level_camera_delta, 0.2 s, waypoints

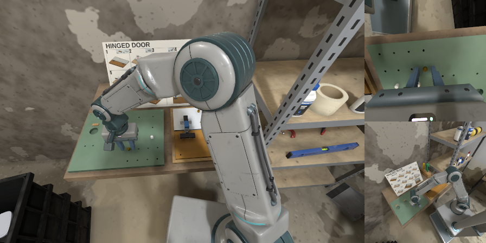R -214 566 339, 0 100 0, -100 0 -8, 30. Base. Camera 587, 0 77 64, 100 0 0

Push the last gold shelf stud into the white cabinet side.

R500507500500500500500 B500500500
